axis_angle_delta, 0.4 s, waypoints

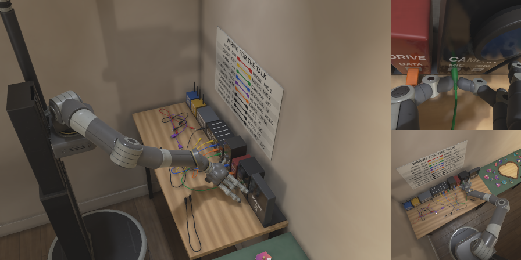R 745 -301 43, 71 -22 -67, -11 -97 20, 5, tips 0 -16 159, 30 101 174, 0 12 161, -30 94 177. Base. Camera 155 -1349 1382, 26 72 -64, 94 -35 -1

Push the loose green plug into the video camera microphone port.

position: -0.1 0.0 0.0; rotation: -0.36 0.43 0.83 0.1; gripper: 1.6; thumb: 0.0 -0.5 0.0; index: 0.0 2.0 -1.4; middle: 0.0 0.7 -0.1; ring: 0.0 2.0 -1.1
base: 0.0 0.0 0.0
